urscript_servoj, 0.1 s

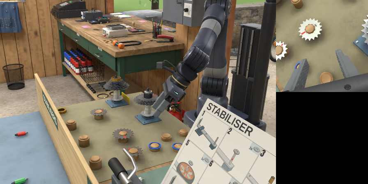R joints -39 19 90 -37 61 82, 485 191 993, 51 -27 -82, -46 -89 0, 55. Torso joints 403. Base. Camera 987 1044 1457, -42 -83 -37, -89 45 -1
servoj([-0.6772, 0.3322, 1.5682, -0.6511, 1.0678, 1.4273])
rq_move(127)
set_torso([0.403])
set_base([0.000, 0.000, 0.0000])

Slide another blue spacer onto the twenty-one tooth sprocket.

servoj([-0.6737, 0.3396, 1.5851, -0.6256, 0.9550, 1.2875])
set_base([0.000, 0.000, 0.0003])
